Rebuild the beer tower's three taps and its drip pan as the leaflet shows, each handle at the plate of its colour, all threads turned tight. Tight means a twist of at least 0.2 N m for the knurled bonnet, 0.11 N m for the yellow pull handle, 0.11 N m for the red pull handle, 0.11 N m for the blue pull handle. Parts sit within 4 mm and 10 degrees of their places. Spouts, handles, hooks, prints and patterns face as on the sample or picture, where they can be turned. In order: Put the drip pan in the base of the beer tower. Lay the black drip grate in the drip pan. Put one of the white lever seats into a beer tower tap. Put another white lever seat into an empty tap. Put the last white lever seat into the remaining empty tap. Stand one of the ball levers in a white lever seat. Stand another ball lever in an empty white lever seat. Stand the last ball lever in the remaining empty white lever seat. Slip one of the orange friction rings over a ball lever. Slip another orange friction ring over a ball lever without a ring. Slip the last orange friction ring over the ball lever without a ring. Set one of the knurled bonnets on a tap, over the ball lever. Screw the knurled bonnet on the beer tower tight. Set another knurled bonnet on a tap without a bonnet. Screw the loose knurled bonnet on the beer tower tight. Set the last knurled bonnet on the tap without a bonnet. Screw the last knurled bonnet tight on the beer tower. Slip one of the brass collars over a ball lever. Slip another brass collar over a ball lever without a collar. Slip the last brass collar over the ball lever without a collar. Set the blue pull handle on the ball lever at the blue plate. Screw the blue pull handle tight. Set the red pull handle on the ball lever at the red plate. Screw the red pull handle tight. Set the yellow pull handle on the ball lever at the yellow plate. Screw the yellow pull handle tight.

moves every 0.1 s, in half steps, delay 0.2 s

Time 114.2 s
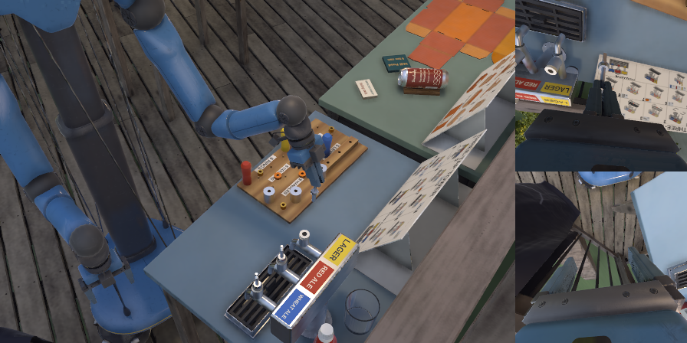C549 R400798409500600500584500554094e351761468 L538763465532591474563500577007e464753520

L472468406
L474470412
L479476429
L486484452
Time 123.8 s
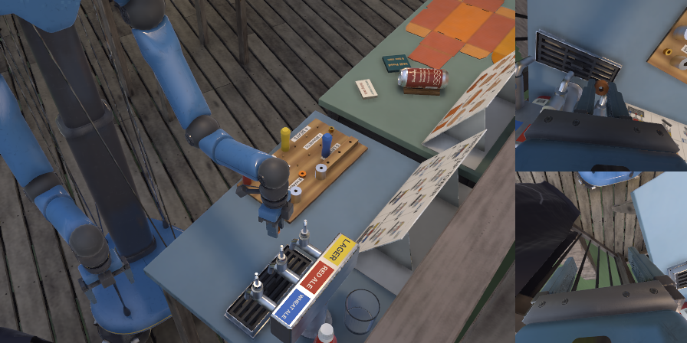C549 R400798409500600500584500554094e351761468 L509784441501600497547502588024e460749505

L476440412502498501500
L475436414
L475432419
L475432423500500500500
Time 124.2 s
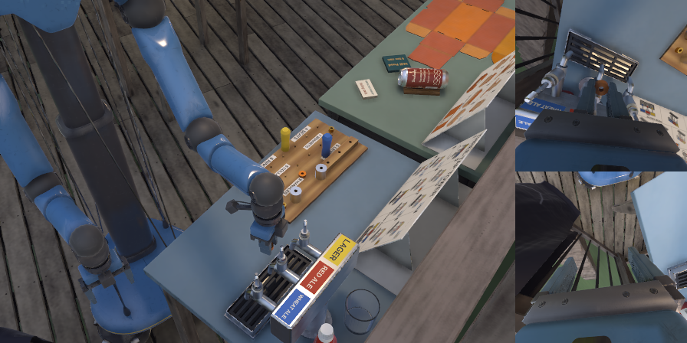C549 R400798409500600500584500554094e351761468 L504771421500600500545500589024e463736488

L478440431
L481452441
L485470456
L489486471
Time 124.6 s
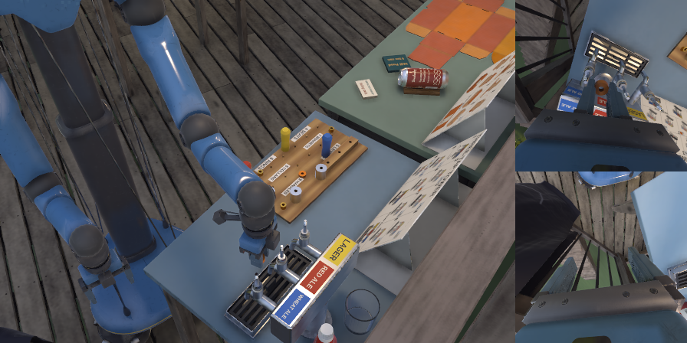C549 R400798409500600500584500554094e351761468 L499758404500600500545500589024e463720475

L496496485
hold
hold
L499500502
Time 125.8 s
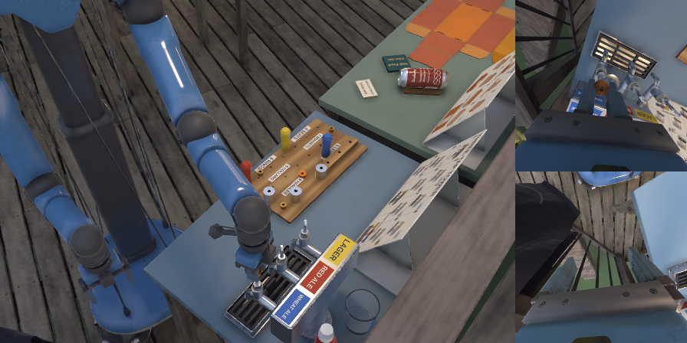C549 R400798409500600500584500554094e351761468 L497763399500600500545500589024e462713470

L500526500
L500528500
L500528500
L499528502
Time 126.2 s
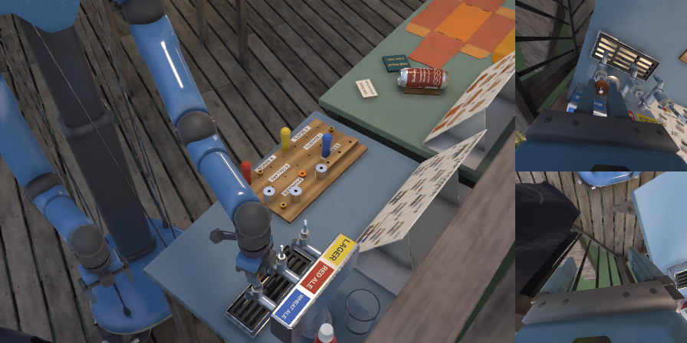C549 R400798409500600500584500554094e351761468 L497768399500600500545500589024e462714471

L499526502
L500520500
L500512500
hold
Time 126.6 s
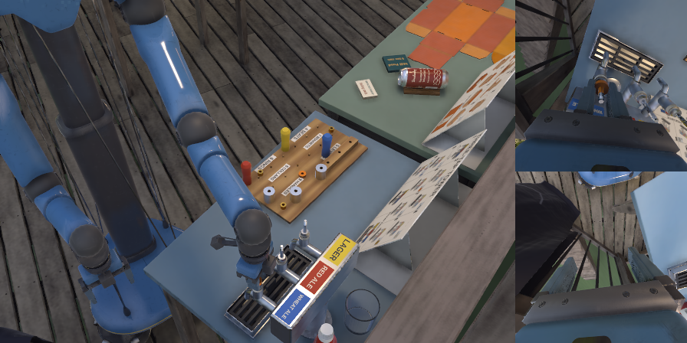C549 R400798409500600500584500554094e351761468 L497773399500600500545500589024e462715471

L500502500
hold
hold
L500500500500500500512
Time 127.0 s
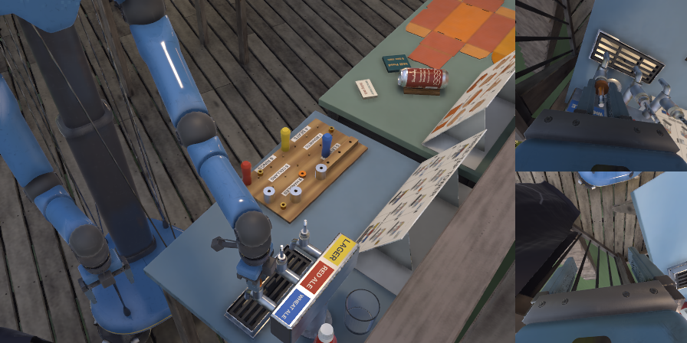C549 R400798409500600500584500554094e351761468 L497775399500600500545500589024e462715471

hold
hold
hold
L499496502
L499482502
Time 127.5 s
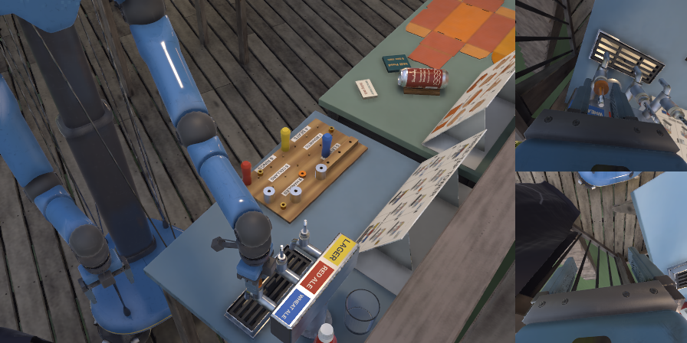C549 R400798409500600500584500554094e351761468 L497775399500600500545500589036e462715471

L500464500
L500442500
L503428503
L516436514
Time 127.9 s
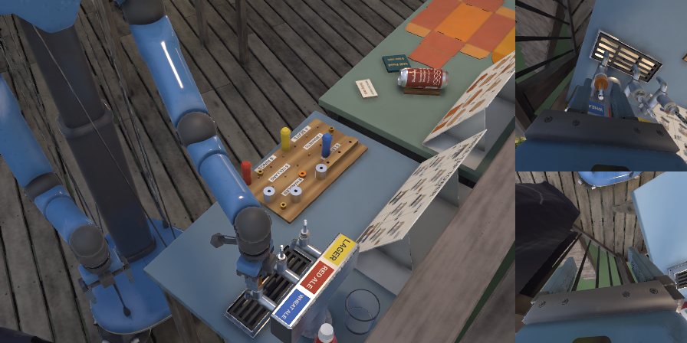C549 R400798409500600500584500554094e351761468 L497770399500600500545500589036e462715471

L532452525
L555470542502506501500
L575482558500510500500
L584492566498512499500
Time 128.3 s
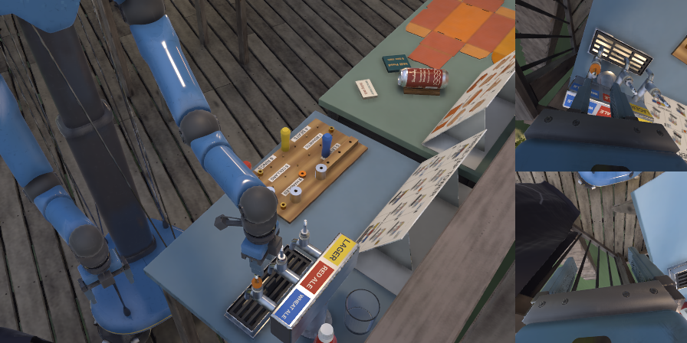C549 R400798409500600500584500554094e351761468 L502757402501600500546500589036e464714472

L585498569498512499500
L580502571501512498500
L577506574499514497500
L572512578499516497500
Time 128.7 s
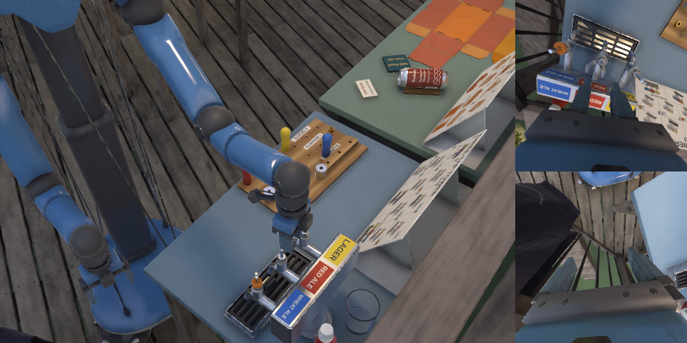C549 R401798409500600500584500554094e351761468 L520756417501600499554501584036e473717479

L566518582499518497500
L561524584497518497500
L555530588497520497500
L544534592497522497500
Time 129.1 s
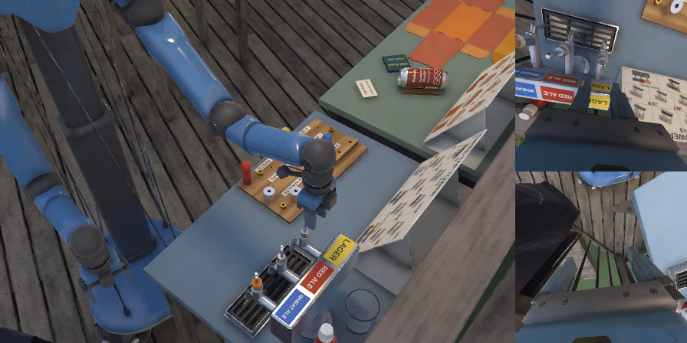C549 R400798409500600500584500554094e351761468 L534758432502600498563500578036e480723489

L535538593497522497500
L527540596497522497500
L522542598497524497500
L516542597496524498500
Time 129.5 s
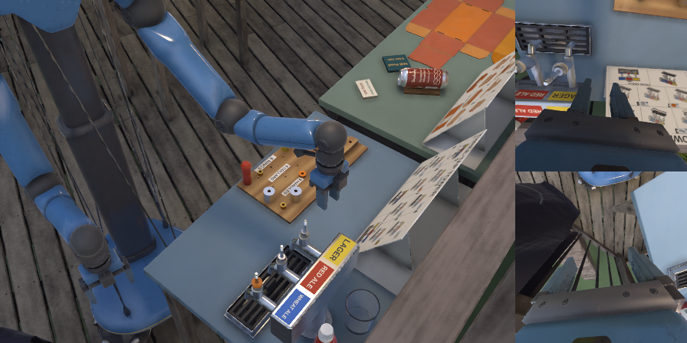C549 R401798409500600500584500554094e351761468 L545767455504600494576501565036e482732502

L513540598496524498500
L512538600497524497500
L510536601499524497500
L510532601499524497500
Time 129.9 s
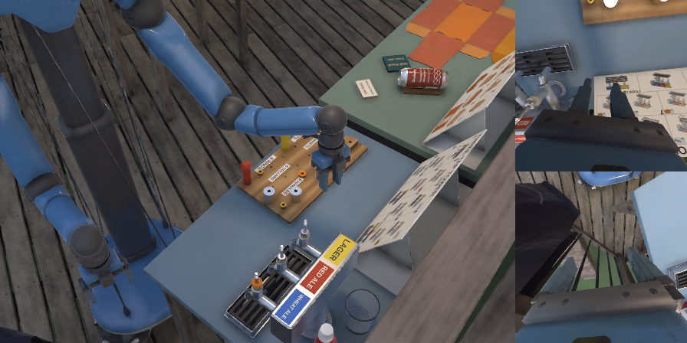C549 R400798409500600500584500554094e351761468 L549776477505599490587501550036e479742516

L511530603499524497500
L511528603500524500500
L511526603500522500500
L512524604500520500500
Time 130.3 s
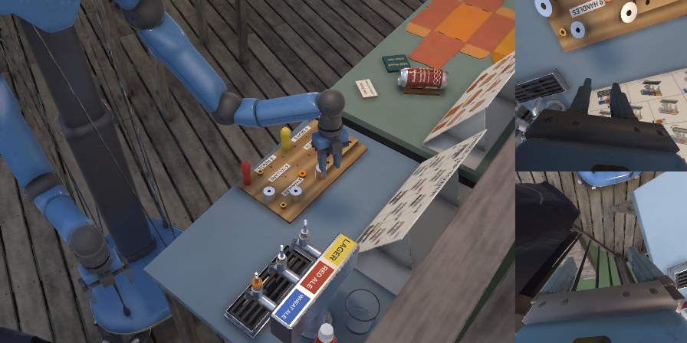C549 R400798409500600500584500554094e351761468 L551782496505599488594500535036e476748528

L512524606500520500500
L510522605500520500500
L512520606500518500500
L514522605502516501500
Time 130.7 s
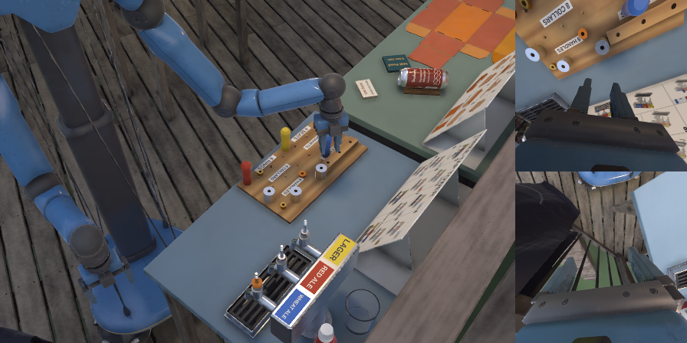C549 R400798409500600500584500554094e351761468 L553788520503599487598500520036e475750537

L514524605503516499500
L513530602501514498500
L512534600500512500500
L513546593500512500500
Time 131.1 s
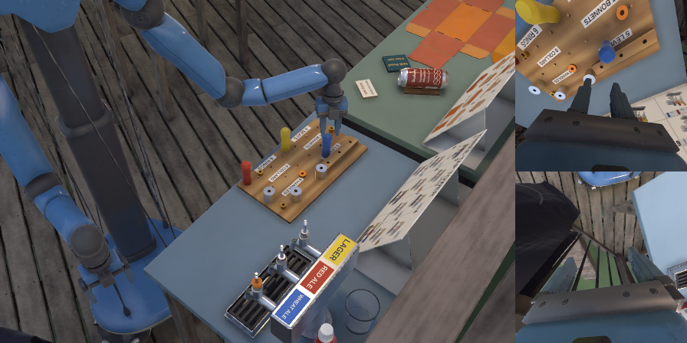C549 R400798409500600500584500554094e351761468 L557794546501599487600500505036e477749546

L512558586500512500500
L510572570500510500500
L508580552498508499500
L505570528501506498500
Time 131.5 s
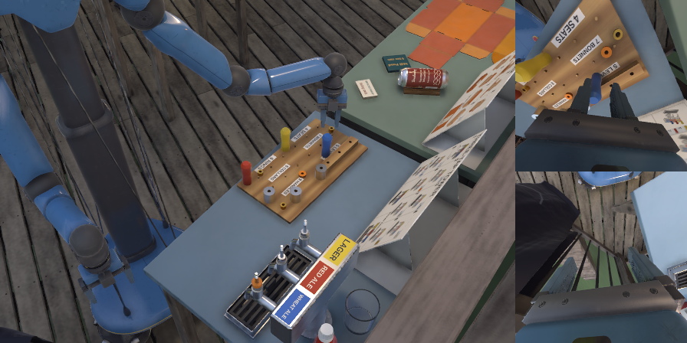C549 R400798409500600500584500554094e351761468 L559804564499599486600501497036e481746555

L501552512
L500528500
hold
hold
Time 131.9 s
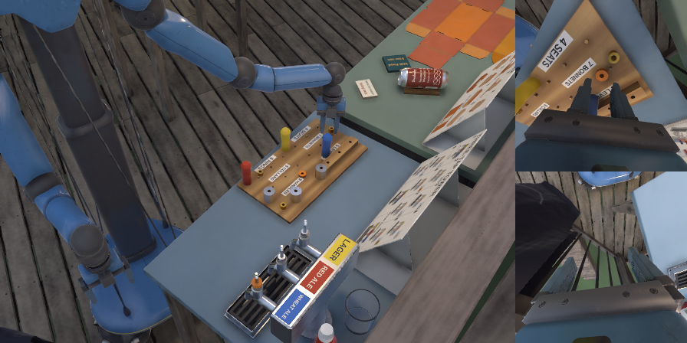C549 R401798409500600500584500554094e351761468 L560819571498599486600500492036e486741560

hold
L499526502
L501548503
L502542501
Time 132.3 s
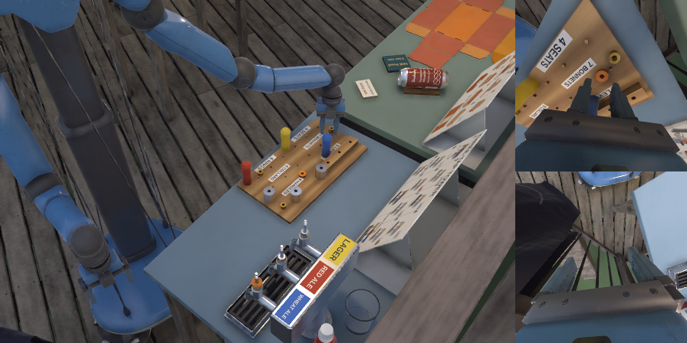C549 R400798409500600500584500554094e351761468 L560820571499599487600500492036e486741559

L502524501
L500512500
hold
hold
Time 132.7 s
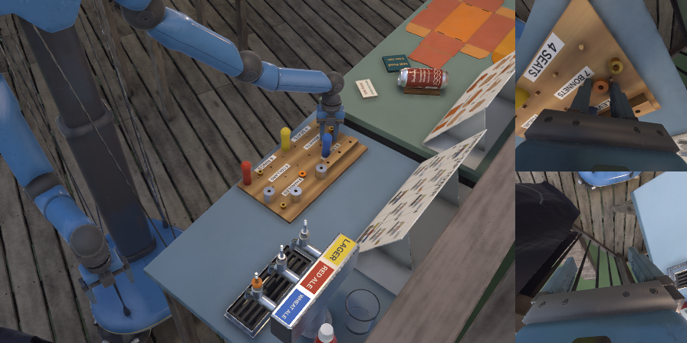C549 R401798409500600500584500554094e351761468 L560829572499599486600500492036e491736561

L500498500500500500485
L500500500
L500500500
hold
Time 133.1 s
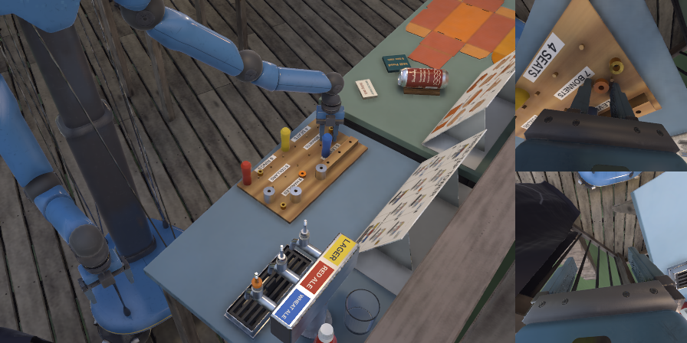C549 R400798409500600500584500554094e351761468 L560829571499599487600500492036e491736561

L500496500
L500484500
L498468499
L498436495
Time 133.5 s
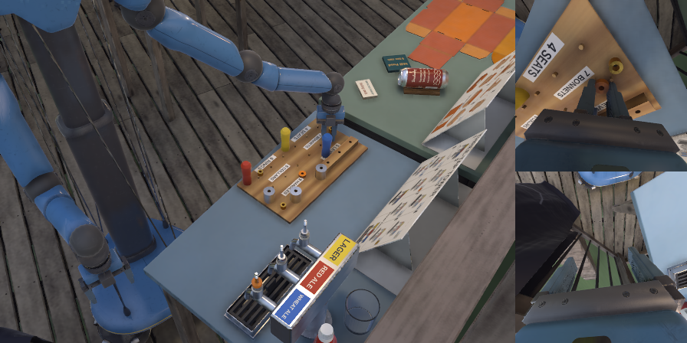C549 R400798409500600500584500554094e351761468 L560828571499599487600500492024e491736561

L499408488
L498400471
L496406450
L497422429
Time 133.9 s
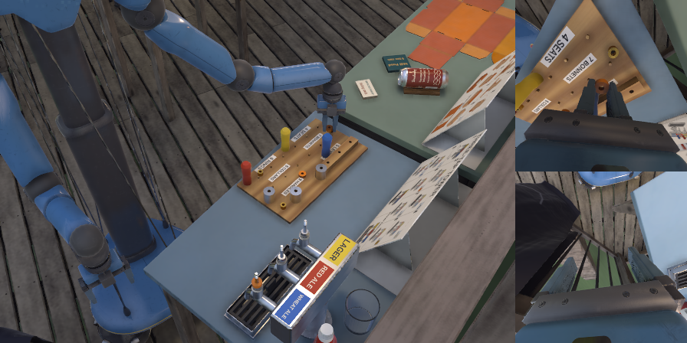C549 R401798409500600500584500554094e351761468 L560815570499599487600500492024e484743559

L497438413
L496450402
L495460399
L494466396
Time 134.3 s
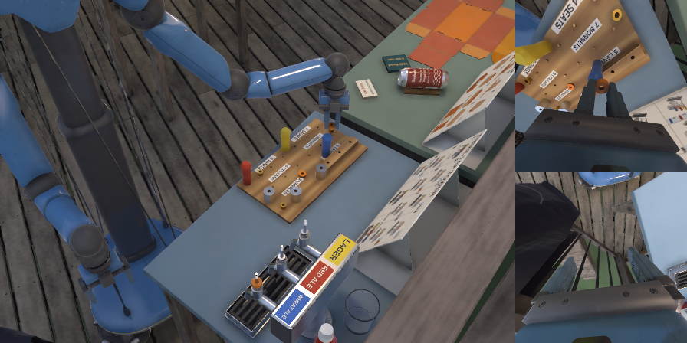C549 R400798409500600500584500554094e351761468 L559796553499599487600500492024e481746552

L495468395
L494470396
L496470397
L495470395
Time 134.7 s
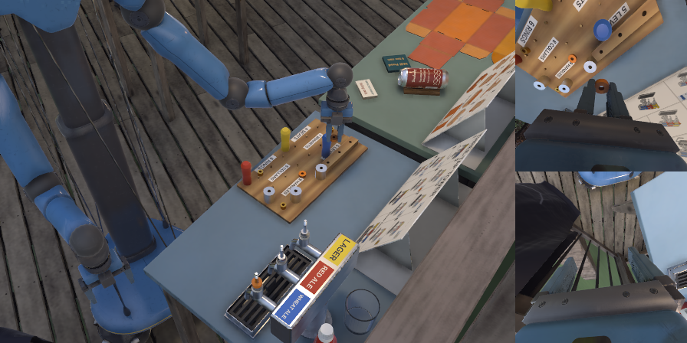C549 R400798409500600500584500554094e351761468 L558789530499599487600500492024e480747543

L495472395
L494470396
L494468396
L492470396
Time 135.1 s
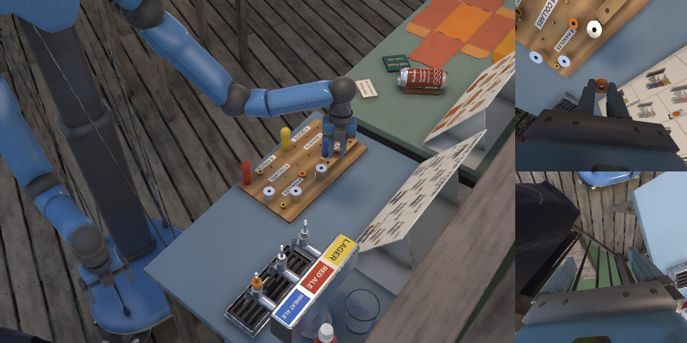C549 R400798409500600500584500554094e351761468 L557783507499599487600500492024e482745533

L489470397
L487468398
L487468398
L484468399
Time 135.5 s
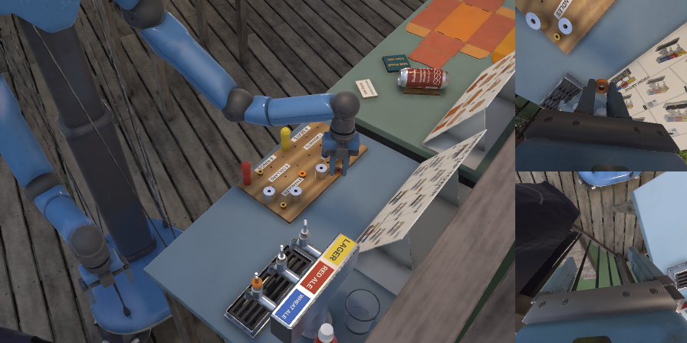C549 R400798409500600500584500554094e351761468 L555776484499599487600500492024e484741522

L480468399
L475468399
L471468399
L465468403
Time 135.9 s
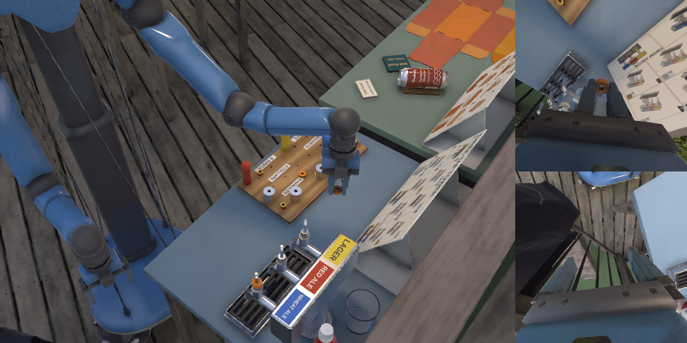C549 R400798409500600500584500554094e351761468 L551769461499599487600500492024e486734510

L458468407
L449470409
L440472414
L429474424
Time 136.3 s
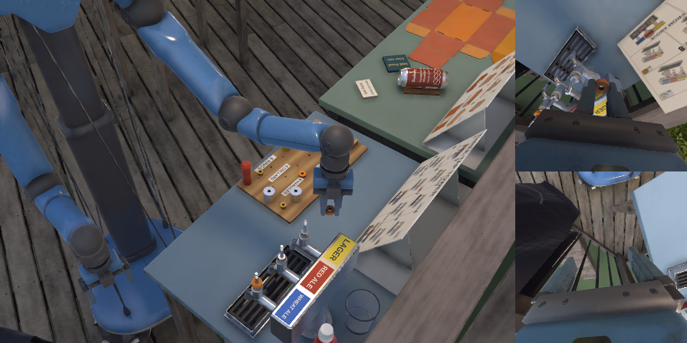C549 R400798409500600500584500554094e351761468 L543762440499599487600500492024e485727498

L420476434
L413480444
L412482452
L427488467
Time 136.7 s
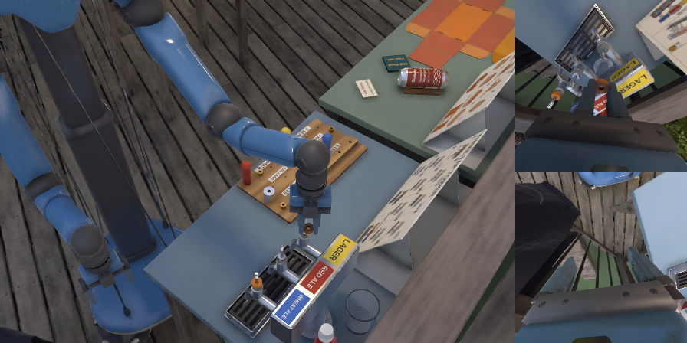C549 R400798409500600500584500554094e351761468 L529757425499599486600500492024e478724489

L450494480
L475498491
L492498499
hold
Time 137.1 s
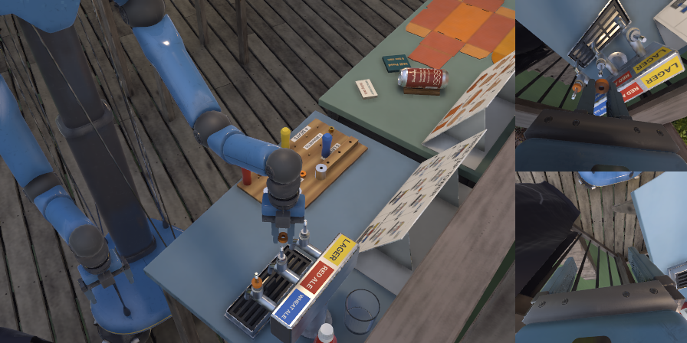C549 R400798409500600500584500554094e351761468 L513755417499599486600500492024e470727485

hold
L502522501
L502540501
L501536503
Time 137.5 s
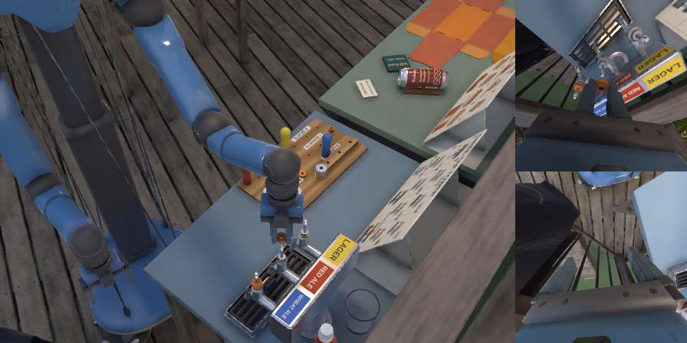C549 R401798409500600500584500554094e351761468 L512755417499599486600500492024e470727484

L501522503
L499518502
L500516500
L500520500
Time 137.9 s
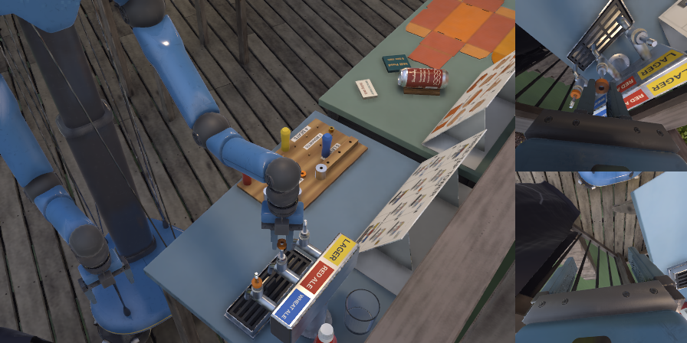C549 R400798409500600500584500554094e351761468 L513762417499599486600500492024e469730486

L500526500
L500530500
L499530502
L499538502
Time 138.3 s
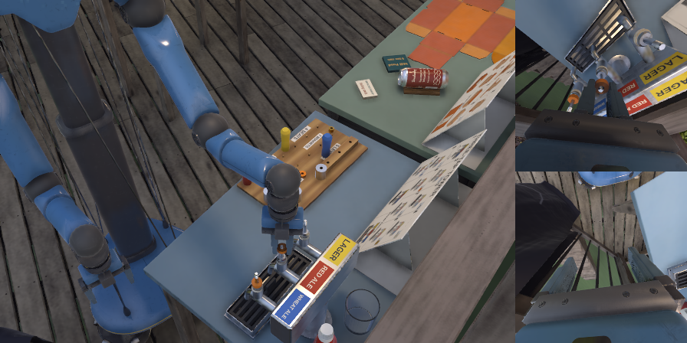C549 R400798409500600500584500554094e351761468 L513767417499599486600500492024e468731487

L500544500
L503522497
L500514500
hold
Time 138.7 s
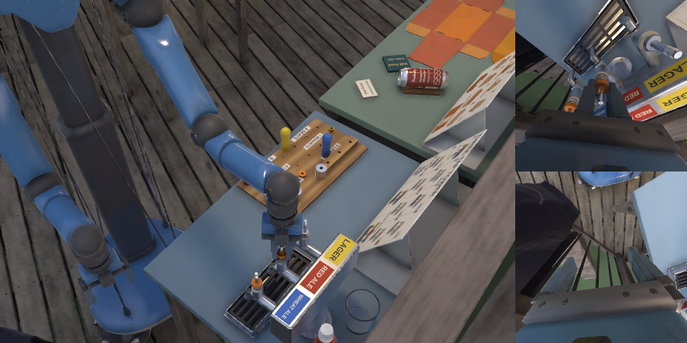C549 R400798409500600500584500554094e351761468 L512774417499599486600500492024e467733488

hold
hold
hold
hold
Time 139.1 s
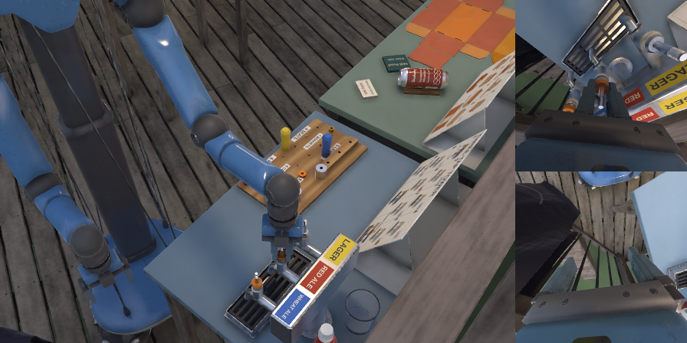C549 R400798409500600500584500554094e351761468 L512775417499599486600500492024e467733488

hold
hold
L500500500
hold
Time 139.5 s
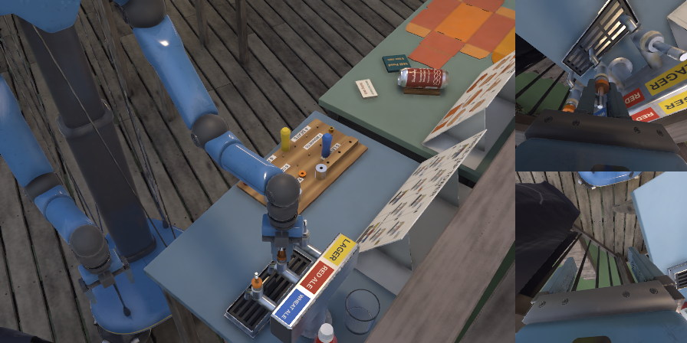C549 R401798409500600500584500554094e351761468 L513775417499599486600500492024e467733488

hold
hold
L502500501500500500512
hold
hold
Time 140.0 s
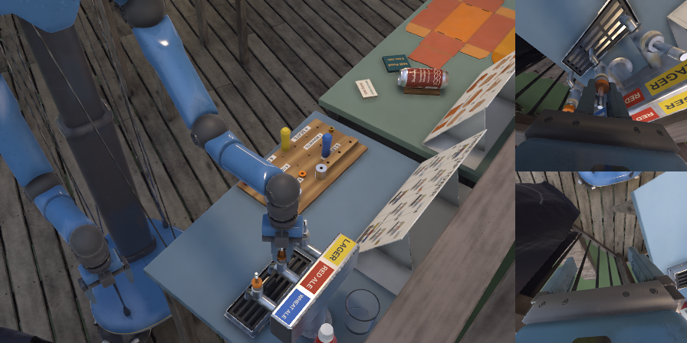C549 R400798409500600500584500554094e351761468 L513775417499599486600500492024e467733488

hold
hold
hold
L498496499
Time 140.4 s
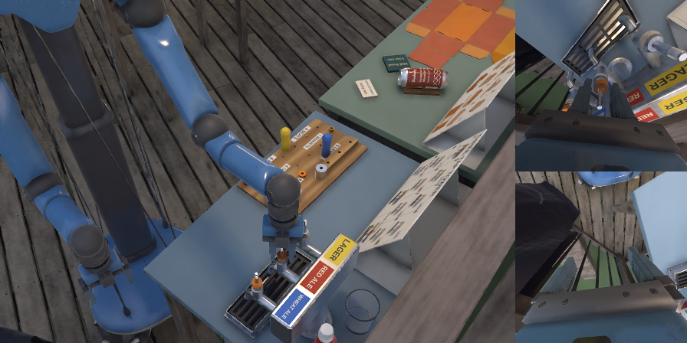C549 R400798409500600500584500554094e351761468 L513775417499599486600500492035e467733488

L498486499
L500472500
L500452500
L499438502
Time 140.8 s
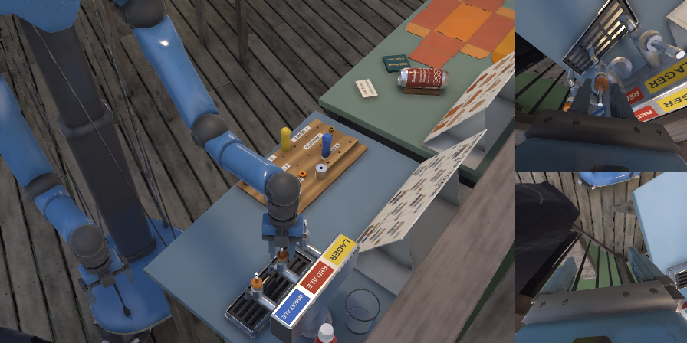C549 R400798409500600500584500554094e351761468 L513774417499599486600500492036e467733488

L500450509
L501474518
L502502534
L504524550
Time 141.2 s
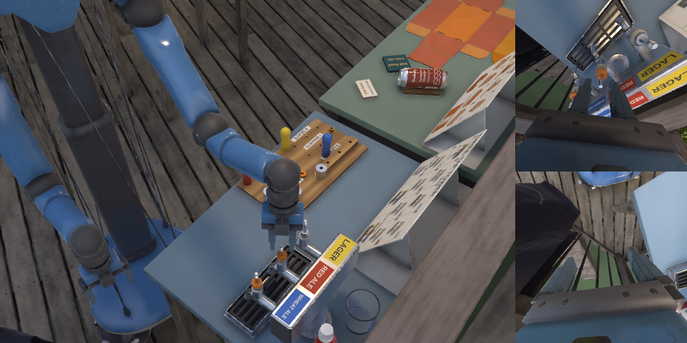C549 R400798409500600500584500554094e351761468 L513762418499599486600500492036e469730487

L506540569497500501500
L509550583
L508554589496500500500
L509554587
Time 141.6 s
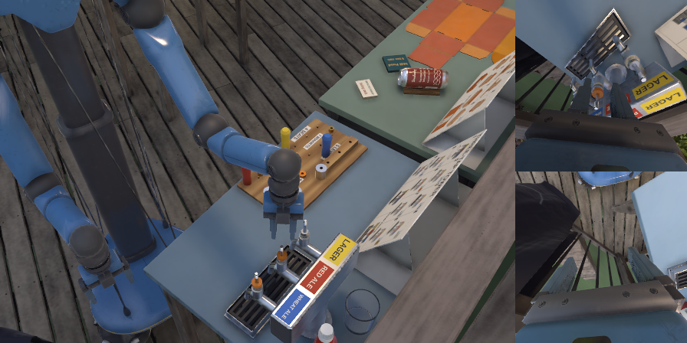C549 R400798409500600500584500554094e351761468 L514769430499599485600500492036e467738494

L512554586496500498500
L514552587496500500500
L517548589496500500500
L519546590496500500500
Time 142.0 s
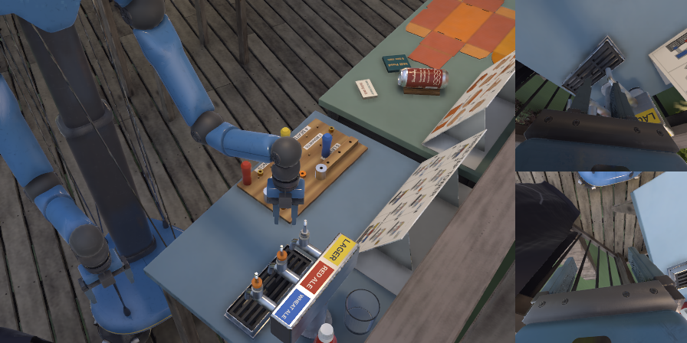C549 R400798409500600500584500554094e351761468 L516781450499598482600499492036e463750510

L521546590496500500500
L523544591496500500500
L523542591496500500500
L523540591
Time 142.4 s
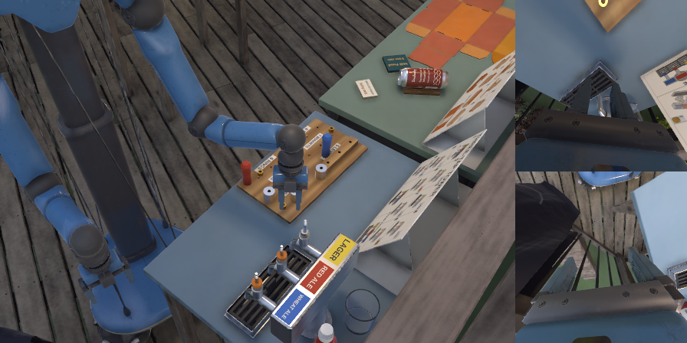C549 R400798409500600500584500554094e351761468 L521791469499597478600500492036e458756523

L523542591497500501500
L523544591
L523542591498500499500
L521544590498500499500
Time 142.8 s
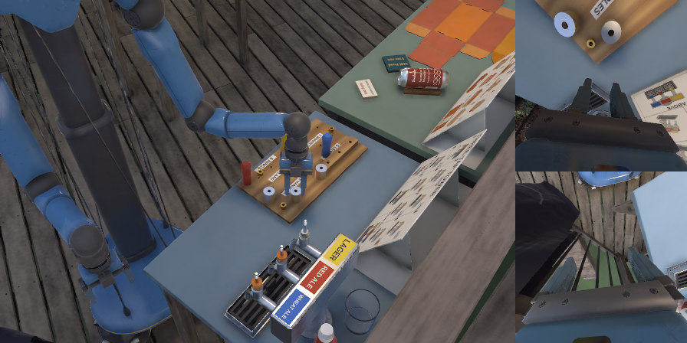C549 R400798409500600500584500554094e351761468 L525799487498597475600500492036e454759532

L521544590
L519544590499500502500
L520544588
L520542583498498499500
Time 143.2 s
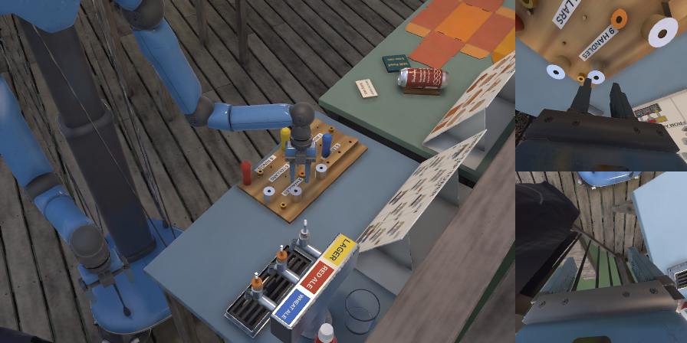C549 R400798409500600500584500554094e351761468 L530809507498596473600500492036e453760539

L514534566
L508522545
L504510521
L501502507
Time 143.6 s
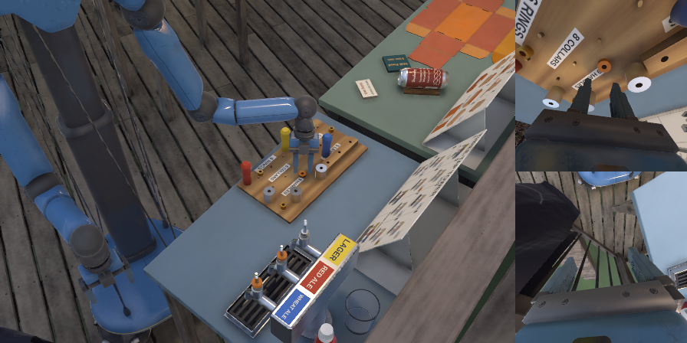C549 R401798409500600500584500554094e351761468 L534818525498596472600500493036e455760543

hold
hold
hold
hold
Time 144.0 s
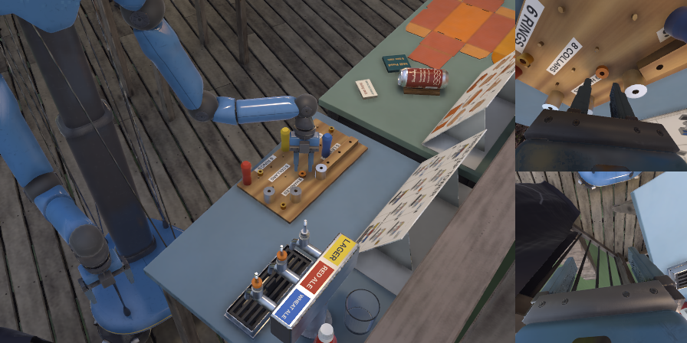C549 R400798409500600500584500554094e351761468 L534819528498596472600500493036e456760544

L498526499
L498548499
L498544499
L500526500
hold
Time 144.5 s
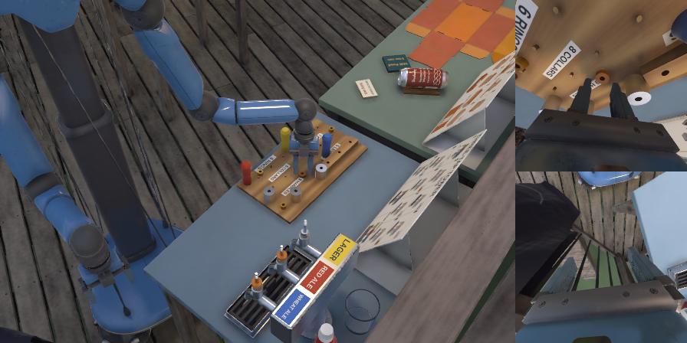C549 R400798409500600500584500554094e351761468 L534825528498596472600500493036e456760544

L499502502
hold
L499500502500500500486
L500500500
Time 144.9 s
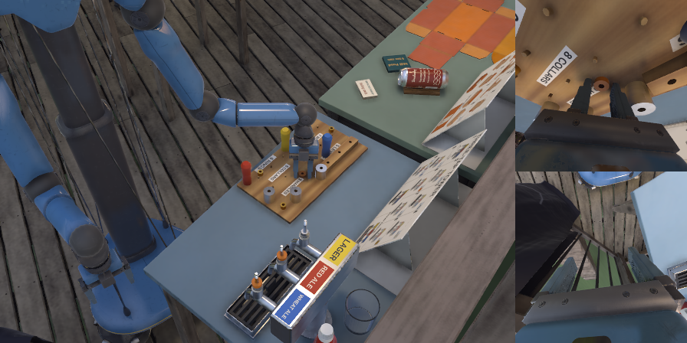C549 R400798409500600500584500554094e351761468 L534828528498596472600500493036e456760544

hold
hold
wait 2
L500490500500500500495
L500472500
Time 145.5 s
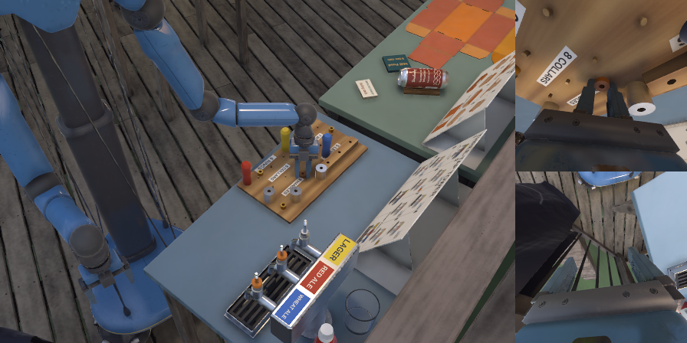C549 R400798409500600500584500554094e351761468 L534828528498596472600500493025e456760544

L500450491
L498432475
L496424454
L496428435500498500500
